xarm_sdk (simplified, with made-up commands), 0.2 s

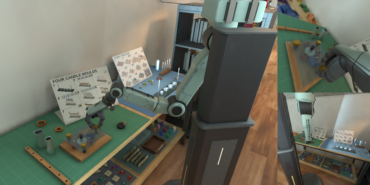R 145 605 76, -1 1 -100, 14 99 1, 16, tips 20 38 148, 31 72 150, 8 74 150, -13 52 68. Base. Camera -835 509 821, 87 -13 -47, -14 -99 3
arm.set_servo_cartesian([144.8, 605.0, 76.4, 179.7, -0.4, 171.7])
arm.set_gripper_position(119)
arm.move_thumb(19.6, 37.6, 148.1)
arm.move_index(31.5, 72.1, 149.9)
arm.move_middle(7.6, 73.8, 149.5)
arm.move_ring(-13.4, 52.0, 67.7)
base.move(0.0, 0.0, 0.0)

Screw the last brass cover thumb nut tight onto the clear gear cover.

arm.set_servo_cartesian([144.1, 605.2, 76.4, 179.9, 0.3, 156.0])
arm.set_gripper_position(8)
arm.move_thumb(23.6, 60.6, 140.6)
arm.move_index(28.9, 59.8, 145.6)
arm.move_middle(7.4, 63.1, 145.0)
arm.move_ring(-13.3, 51.3, 67.8)
